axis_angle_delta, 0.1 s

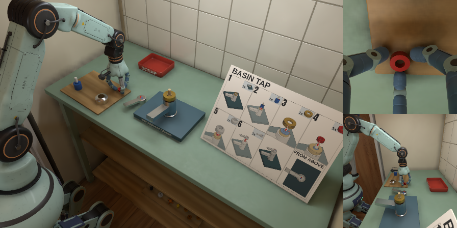R 475 31 24, 0 0 -100, 49 87 0, 32, tips 0 -24 147, 20 12 146, -21 12 147. Base. Camera -186 -751 823, 58 43 -69, 60 -80 0

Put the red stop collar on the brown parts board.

position: 0.0 0.0 0.0; gripper: 3.9; thumb: 0.0 -0.4 0.0; index: 0.6 0.4 0.0; middle: -0.3 0.1 0.0
